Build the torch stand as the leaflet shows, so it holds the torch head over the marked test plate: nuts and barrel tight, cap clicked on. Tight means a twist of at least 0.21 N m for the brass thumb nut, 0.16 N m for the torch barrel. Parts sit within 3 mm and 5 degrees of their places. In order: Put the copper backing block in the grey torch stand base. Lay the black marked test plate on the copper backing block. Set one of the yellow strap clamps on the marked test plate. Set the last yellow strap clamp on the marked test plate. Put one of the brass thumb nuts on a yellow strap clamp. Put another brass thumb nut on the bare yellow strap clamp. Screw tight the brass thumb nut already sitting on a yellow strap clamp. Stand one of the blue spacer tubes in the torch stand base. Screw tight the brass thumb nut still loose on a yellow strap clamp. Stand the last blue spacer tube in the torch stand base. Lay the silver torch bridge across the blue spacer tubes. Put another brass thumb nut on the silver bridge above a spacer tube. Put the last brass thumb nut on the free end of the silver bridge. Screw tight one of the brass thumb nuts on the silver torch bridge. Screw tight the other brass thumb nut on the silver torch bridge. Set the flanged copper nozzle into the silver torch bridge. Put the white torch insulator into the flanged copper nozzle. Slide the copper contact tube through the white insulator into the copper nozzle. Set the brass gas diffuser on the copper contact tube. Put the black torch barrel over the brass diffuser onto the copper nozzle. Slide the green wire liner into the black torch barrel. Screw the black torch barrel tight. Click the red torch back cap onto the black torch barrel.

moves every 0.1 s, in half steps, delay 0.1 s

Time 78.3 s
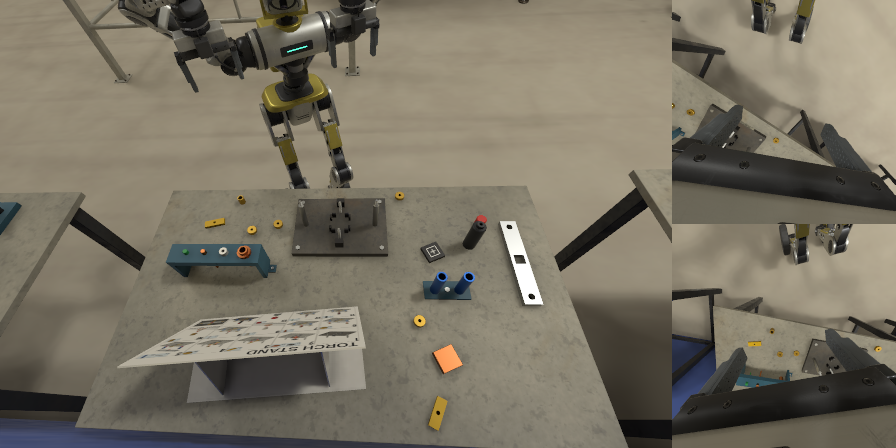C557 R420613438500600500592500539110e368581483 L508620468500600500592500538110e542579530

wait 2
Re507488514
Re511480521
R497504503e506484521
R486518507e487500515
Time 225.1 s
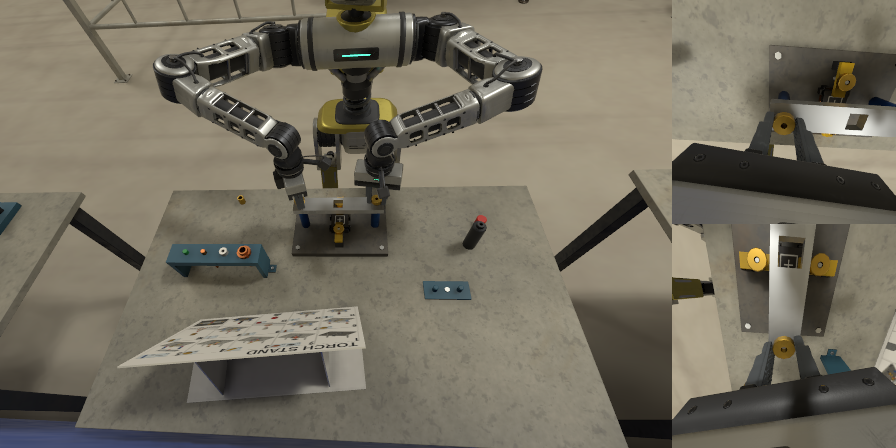C557 R468667379500600500515500401028e407594415 L520667377500600500405500531028e588598396

R500500500500620500500e503492500 L499502499500620500500
R499500499500620500500 L499502499500620500500
R499500499500620500500 L499502499500620500500e500500500
R499500499500620500500 L499502499500620500500
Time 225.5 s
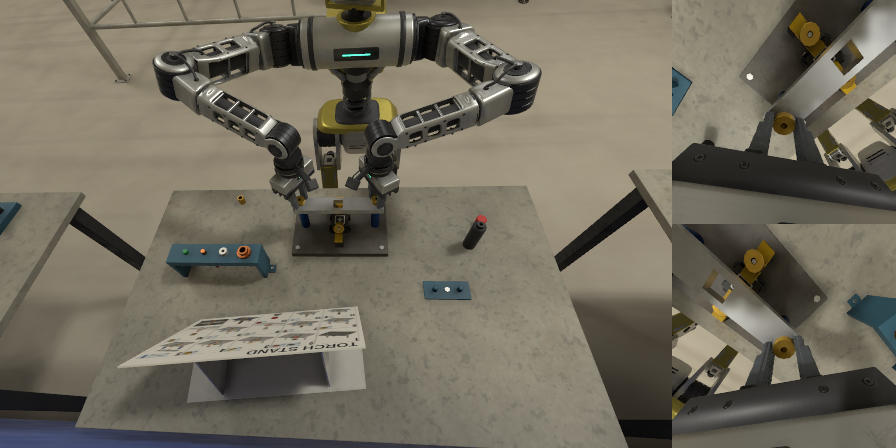C557 R468667379500600500433500426028e408593415 L520667377501600500463500593028e588600396

R499500499500620500500e506486500 L500502500500620500500
R499500499500620500500 L500502500500620500500
R499500499500620500500 L500502500500620500500
R499500499500620500500 L500502500500620500500
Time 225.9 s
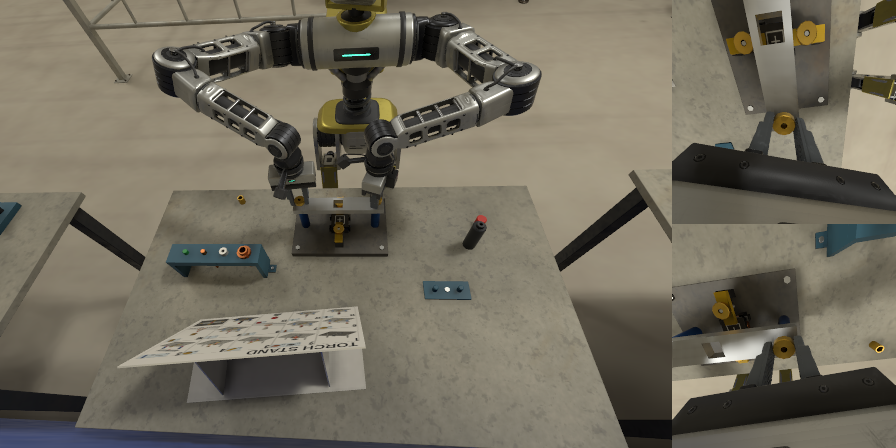C557 R468667379500600500400500505028e409591415 L520667377500600500549500587028e588600396

R499500499500620500500 L500502500500620500500
R499500499500620500500e504486501 L500502500500620500500
R499500499500620500500 L500502500500620500500
R500502500500620500500 L500502500500620500500e500500500
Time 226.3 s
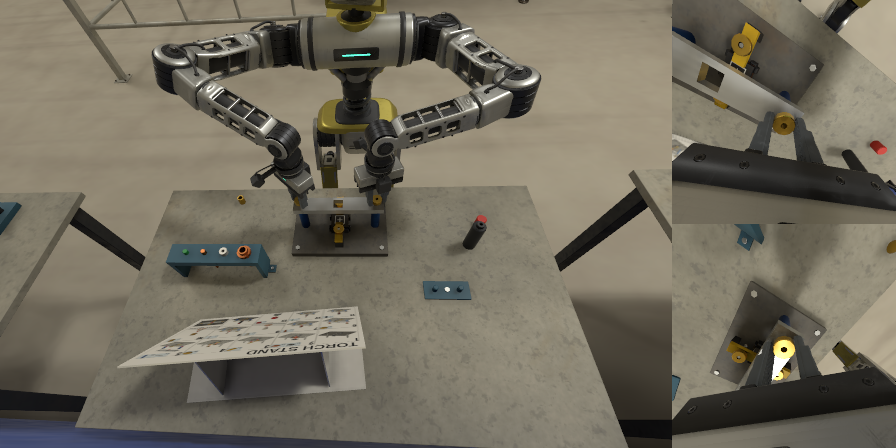C557 R468667379500600500440500580028e409589415 L520667377500600500598500517028e589602396

R500502500500620500500 L500502500500620500500
R500502500500612500500 L500502500500620500500
R500500500500570500500 L500502500500620500500
R500500500500526500500 L500502500500612500500
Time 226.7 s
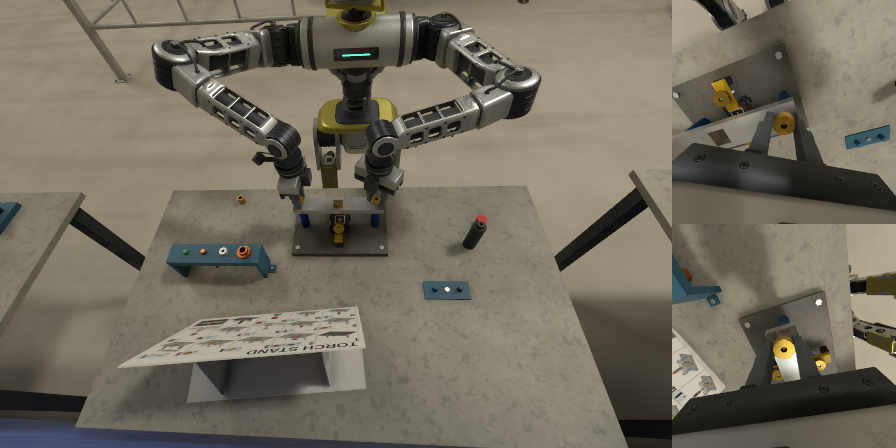C557 R468667379500600500518500598028e410587415 L520667377500600500576500435028e589602396

L500502500500570500500
L500502500500526500500
hold
hold
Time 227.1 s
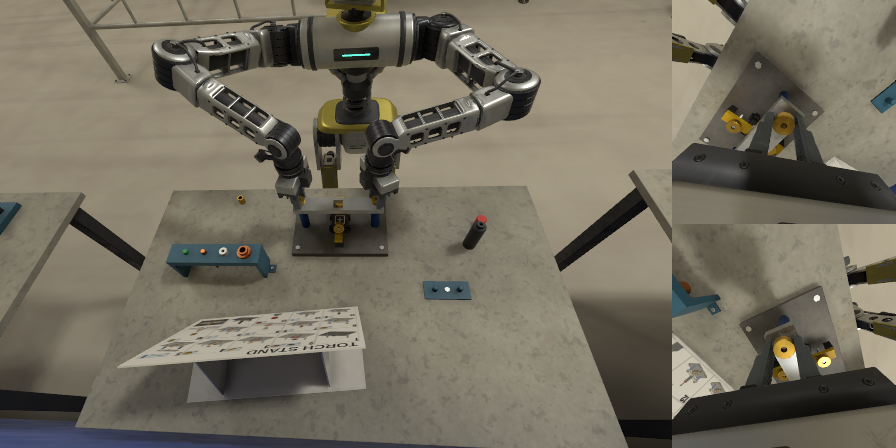C557 R468667379500600500523500597028e410587415 L520667377500600500542500409028e589603396

L500502500500448500510e496494499
R500502500500492500510 L500502500500398500500
R500502500500452500500 L500500500500380500500
R500500500500406500500 L500500500500380500500
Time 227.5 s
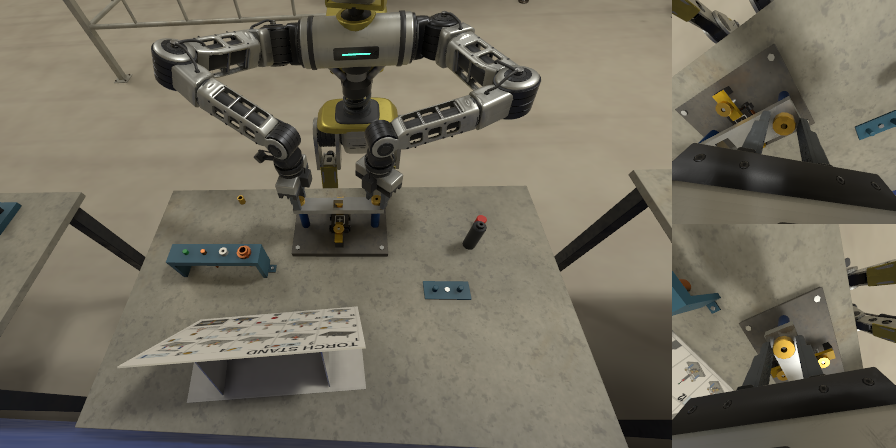C557 R468667379500600500517500599038e410586415 L520667377500600500579500438038e589603396

R499500499500384500500e496506502 L500500500500378500500e497492500
R500500500500380500500 L500500500500378500500
R500500500500380500500 L500498500500378500500
R500500500500378500500 L500500500500378500500
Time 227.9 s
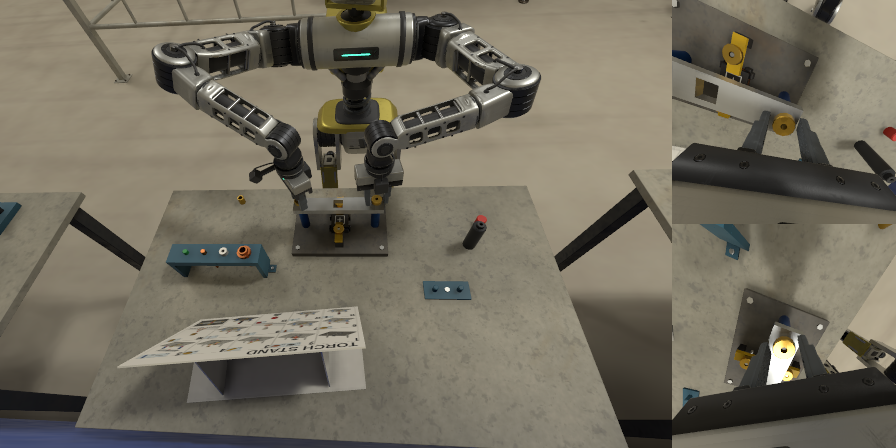C557 R468667379500600500438500578038e410588415 L520667377500600500597500523038e589602396

R500500500500378500500 L500500500500378500500
R500500500500380500500e497504500 L500500500500380500500e499492501
R500500500500380500500 L500500500500380500500
R500500500500378500500 L500500500500378500500
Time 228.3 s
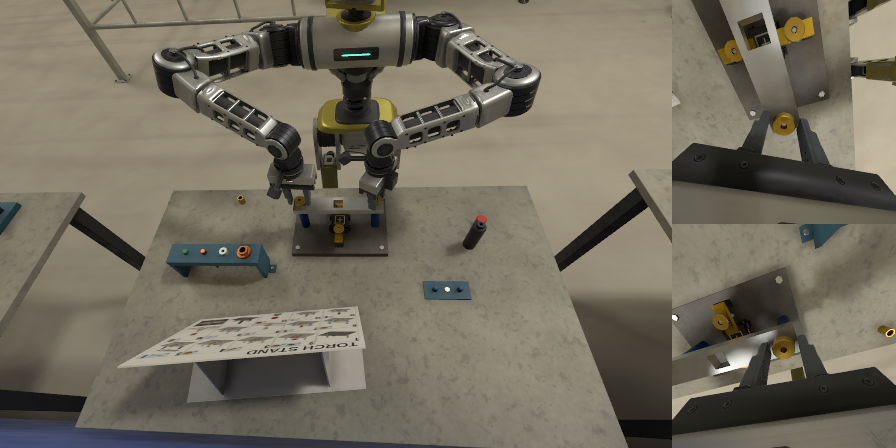C557 R468667379500600500400500501038e409591415 L520667377500600500543500590038e588601396

R500500500500378500500 L500500500499378501500
R500500500500380500500e497504500 L500500500499378501500e499490501
R500500500500380500500 L500500500500378500500
R500500500500378500500 L500500500500378500500
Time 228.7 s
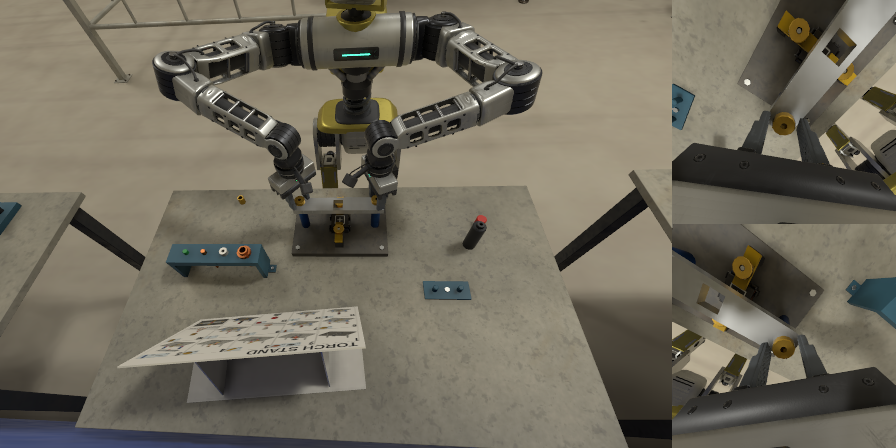C557 R468667379500600500437500422038e408593415 L520667377500600500456500590038e589600396

R500502500500378500500 L500500500500380500500
R500500500500380500500e500504500 L500500500500380500500
R500500500500380500500 L500500500500378500500
R500500500500380500500 L500500500500378500500e494486500
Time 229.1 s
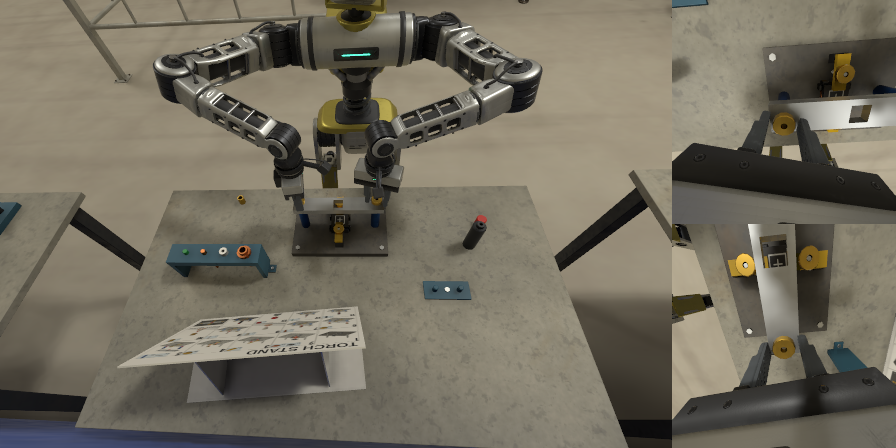C557 R468667379500600500521500402038e407594415 L520667377500600500402500522038e588599396

R500500500500380500500 L500500500500378500500
R500500500500378500500 L500500500500378500500
R500500500500378500500e500502500 L500500500500378500500
R500500500501380501500 L500500500500396500462
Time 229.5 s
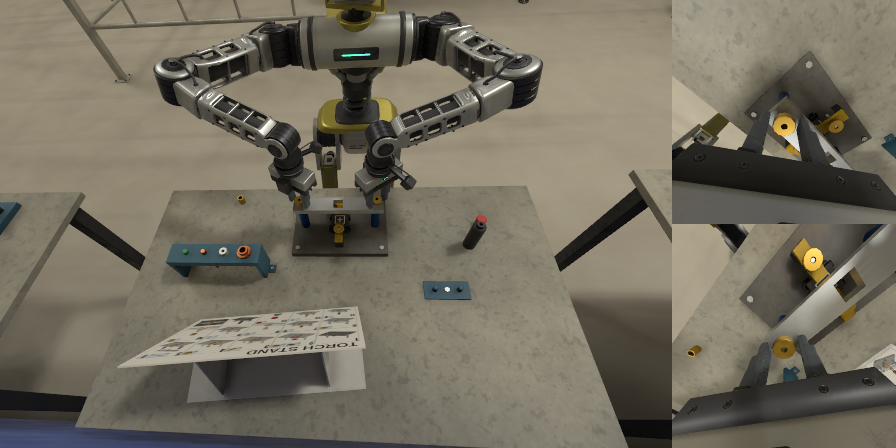C557 R468667379500600500590500455038e407596415 L520667377500600500422500437038e588596396

R500500500500380500500 L500500500500478500500
R500500500500396500462 L500500500500568500500
R500500500500478500500e500500500 L500500500500614500500
R501500499500568500500 L500500500500614500500
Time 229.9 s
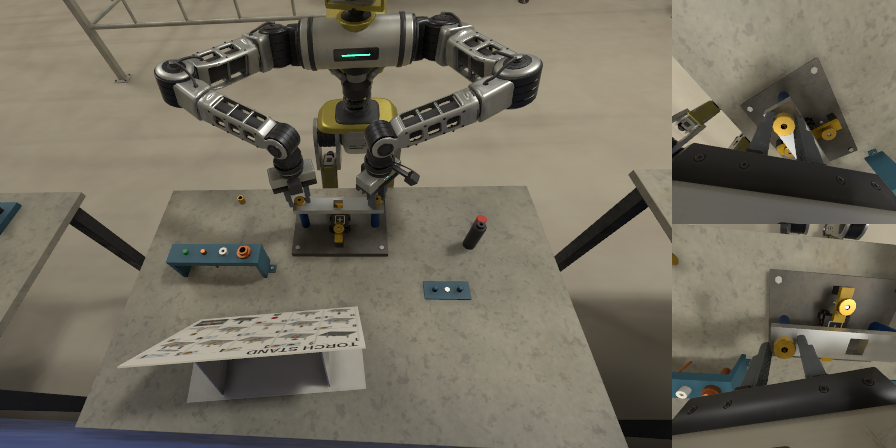C557 R468667379500600500596500529028e406597415 L520667377500600500420500440028e588596396

R500500500500612500500e503490500 L500500500500572500500
R500500500500622500500
R500500500500622500500 L500500500500504500500
R500500500500622500500 L500500500500510500500
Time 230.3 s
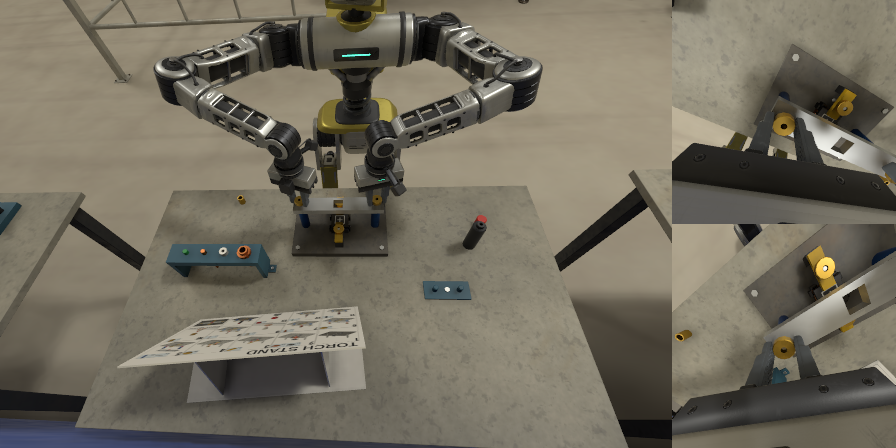C557 R468667379500600500593500462028e407596415 L520667377500600500402500479028e588598396

R500500500500622500500e503490500 L500500500500550500500
R500500500500622500500 L500500500500594500500
R500500500500622500500 L500500500500616500500e500500500
R500500500500622500500 L500500500500622500500
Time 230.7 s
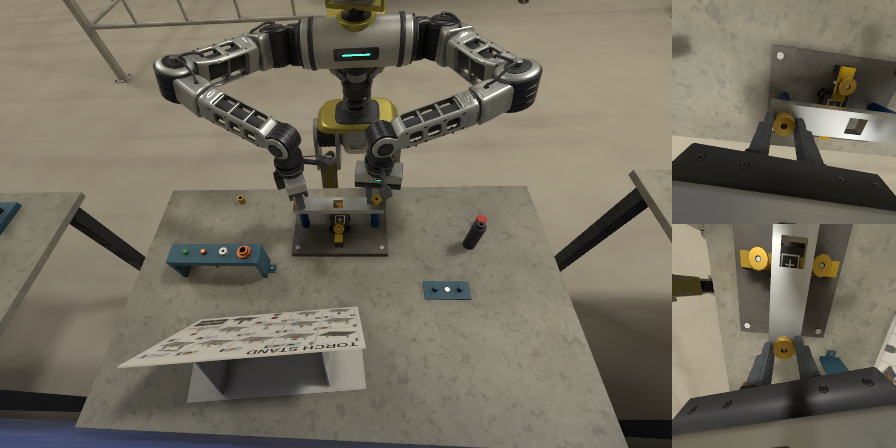C557 R468667379500600500528500404028e407594415 L520667377500600500401500514028e588598396

R500500500500622500500e503490500 L500500500500622500500
R500500500500622500500 L500500500500622500500
R500500500500622500500 L500500500500622500500
R500500500500622500500e503492500 L500500500500622500500
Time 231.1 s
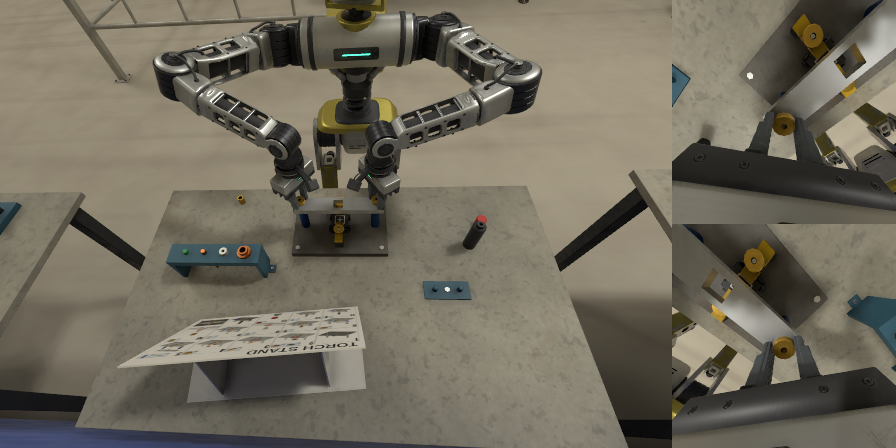C557 R468667379500600500434500425028e408593415 L520667377500600500460500591028e588599396

R500500500500622500500 L500500500500622500500
R500500500500622500500 L500500500500622500500
R500500500500622500500e506488500 L500500500500622500500
R500500500500622500500 L500500500500622500500
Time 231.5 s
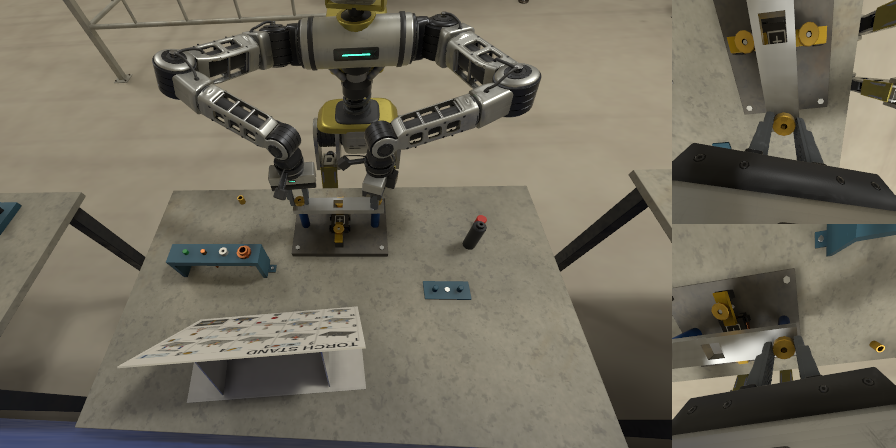C557 R468667379500600500400500506028e408592415 L520667377500600500546500589028e589601396

R500500500500622500500 L500500500500622500500e500498500
R500500500500622500500 L500500500500622500500
R500500500500622500500 L500500500500622500500
R500500500500622500500 L500500500500620500500
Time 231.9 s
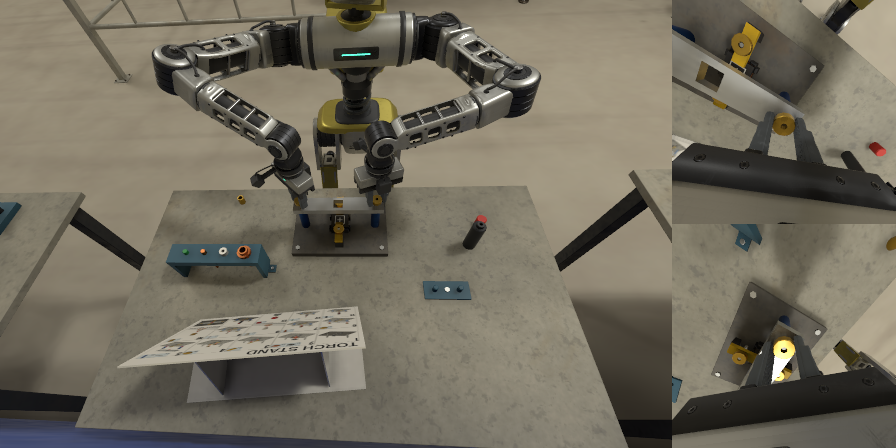C557 R468667379500600500434500575028e409589415 L520667377500600500596500530028e589601396

R500500500500622500500e507484501 L500500500500620500500
R500500500500614500500 L500500500500622500500
R500500500499572501500 L500500500500622500500e500500500
L500500500500614500500
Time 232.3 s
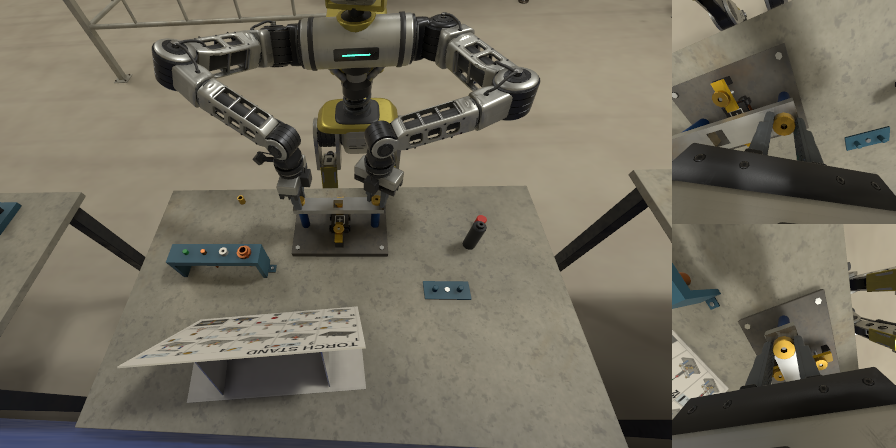C557 R468667379500600500522500598028e410587415 L520667377500600500576500435028e589603396

R501500499500504500500 L500500500500572500500
L500500500500528500500
hold
hold
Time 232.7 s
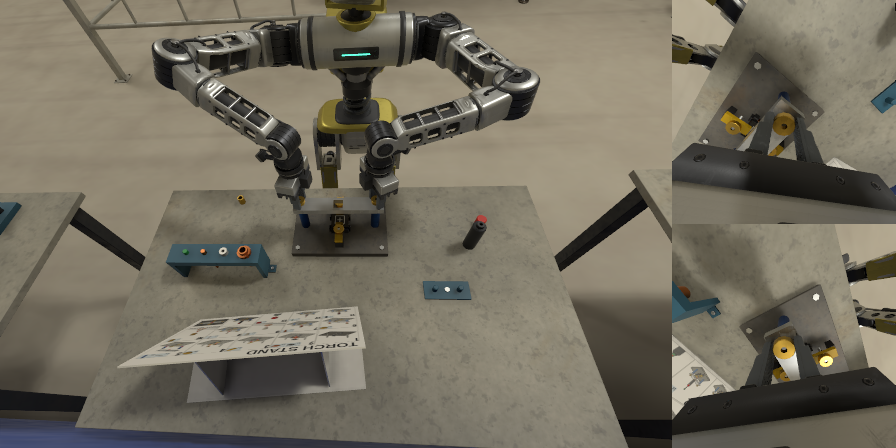C557 R468667379500600500527500596028e411586415 L520667377500600500541500409028e589603396

R500500500500454500510 L500500500500450500510
R500500500500406500500 L500500500500400500500
R500500500500388500500 L500500500500380500500e501490501
R500502500500388500500 L500500500500378500500
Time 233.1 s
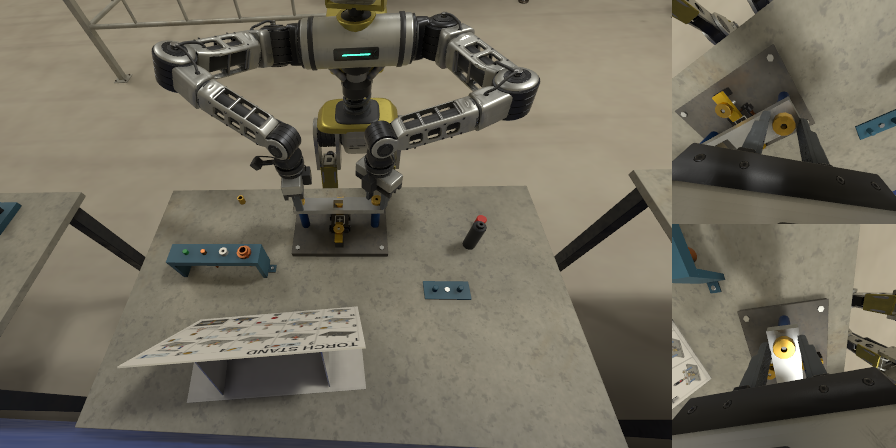C557 R468667379500600500494500600038e410587415 L520667377500600500570500429038e589603396

R500500500500388500500e497506500 L500500500500378500500
R500500500500388500500 L500500500500378500500
R500500500500388500500 L500500500500378500500
R500500500500388500500 L500500500500378500500
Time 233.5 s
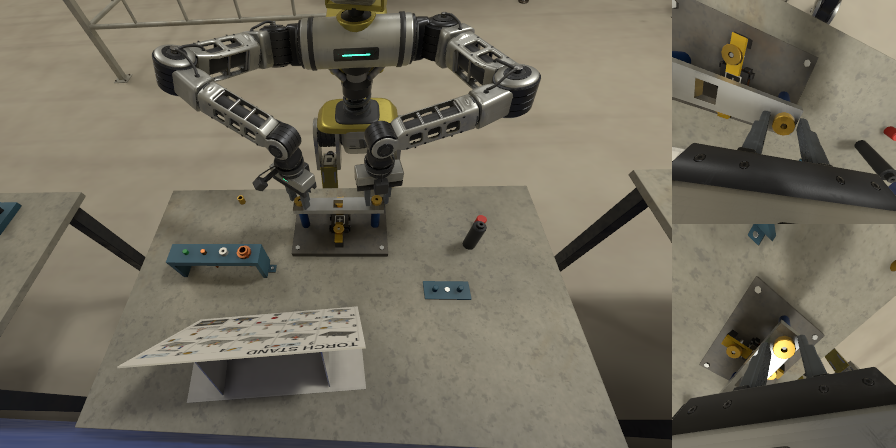C557 R468667379500600500422500563038e409589415 L520667377500600500599500511038e589602396

R500500500500388500500e497506500 L500500500500378500500
R500500500500388500500 L500500500500378500500
R500500500500388500500 L500500500500380500500
R500500500500388500500 L500500500500380500500
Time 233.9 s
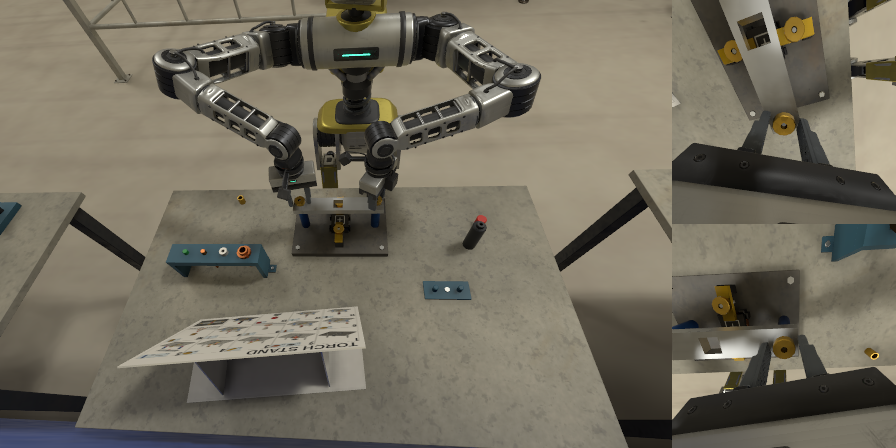C557 R468667379500600500403500475038e408591415 L520667377500600501543499590038e589601396

R500500500500386500500e499504501 L500500500499378499500e499488499
R500502500500386500500 L500500500499378499500
R500500500500388500500 L499500501499378501500
R500500500500388500500 L500500500499378501500
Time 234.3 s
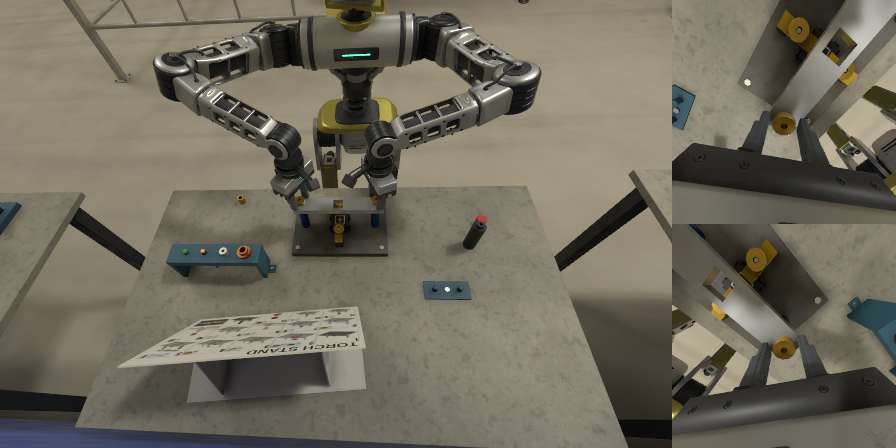C557 R468667379500600500454500411038e408593415 L520667377500600500457500590038e588600396

R500500500500388500500e500500500 L500500500500378500500
R500500500500388500500 L500500500500378500500
R500500500500388500500 L500500500500380500500e499486501
R500500500500388500500 L500500500500380500500
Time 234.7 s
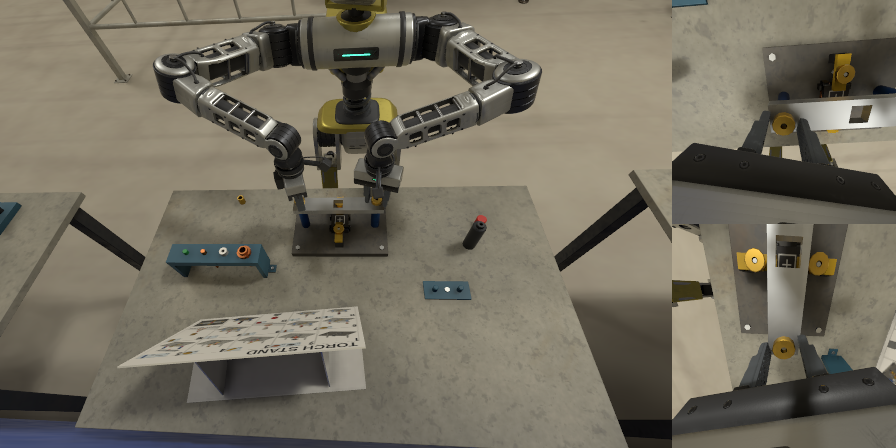C557 R468667379500600500534500406038e408594415 L520668377500600500402500522038e588599396

R500500500500388500500 L499500499500378500500
R500500500500388500500 L500500500500378500500
R499500499500388500500e500500500 L500500500500378500500
R500500500500388500500 L500500500500394500462
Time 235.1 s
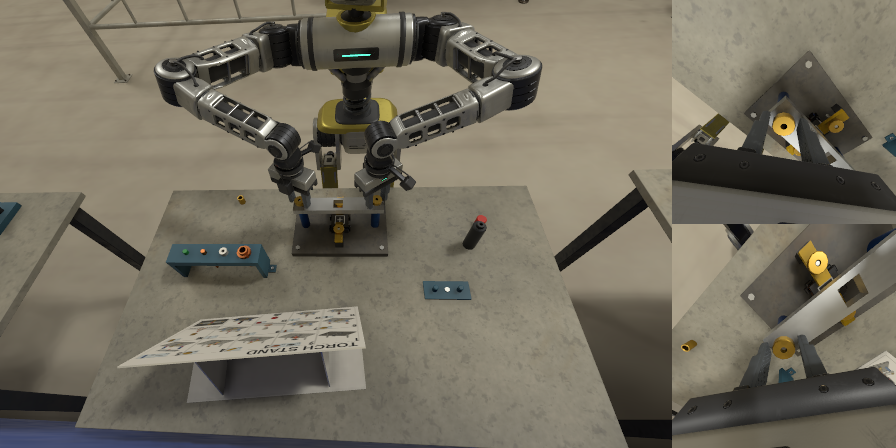C557 R468667379500600500588499452038e407596415 L520668377500600500415500447038e588597396

R500500500499388501500 L500500500500478500500
R500500500499402501462 L500500500500568500500
R500500500501482501500 L500500500500614500500
R500500500500570500500e503492500 L500500500500622500500e503504500
